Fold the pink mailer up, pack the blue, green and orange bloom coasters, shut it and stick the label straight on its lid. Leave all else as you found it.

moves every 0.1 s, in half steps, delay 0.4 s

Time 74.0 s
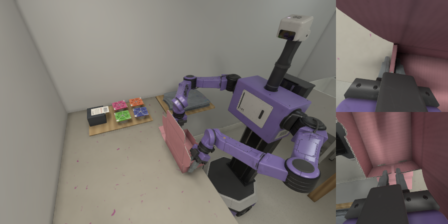C537 R515672420499600500408499460023e538626500 L528683362451582469461512591017e611620320

hold
hold
R500512500
R500506500499500498504
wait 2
R502508499
hold
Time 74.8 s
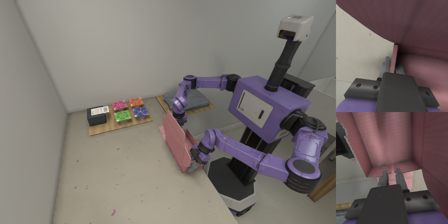C537 R515672420499600500408499460023e538626500 L528683362451582470460509591016e612620320

hold
L498532492487498495511
hold
hold
hold
L497530493
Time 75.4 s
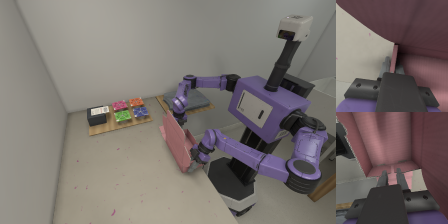C537 R515671420499600499408499460026e538626500 L528683362451582471461509592015e612620320

L497532493
L497534493
hold
hold
hold
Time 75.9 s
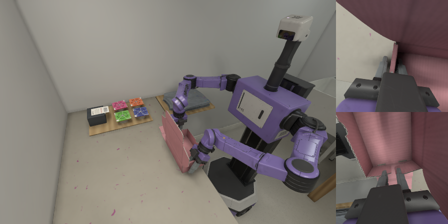C537 R516671420500600499408499460026e538625500 L529683362453582469462512592027e611620320

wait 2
R496506497 L496526495
R496504497 L496520495
R496500497 L496512495
R495498498 L494506496
L494506496
hold
L496508495
hold
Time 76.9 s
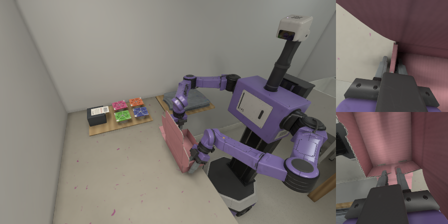C537 R516671420500600499408500460027e538625500 L529683362453583469462513592027e611620320

hold
hold
hold
R497504499
hold
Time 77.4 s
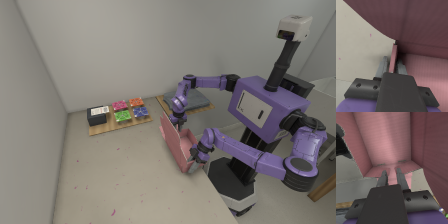C537 R515670420500600499408500460027e538625500 L528683362453582467461514591027e611619321

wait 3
L496510497499498503497
hold
L498510496496498502497
L497510495496498502497
hold
L497510495496498502497
hold
L497510495496498502497
